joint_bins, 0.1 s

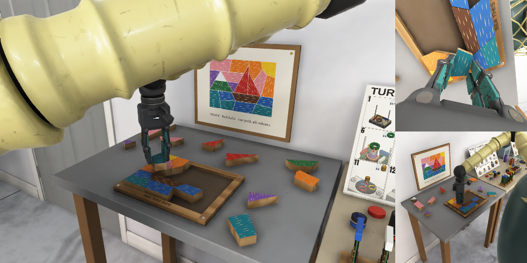R joints 115 41 56 123 -84 -65 26, 604 -124 80, 1 1 -100, -75 66 0, 37. Torso joints 653. Base. Camera 0 -597 455, 81 45 -38, 48 -87 -1

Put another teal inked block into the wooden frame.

131 139 125 136 124 126 101 73 128 128 128 128
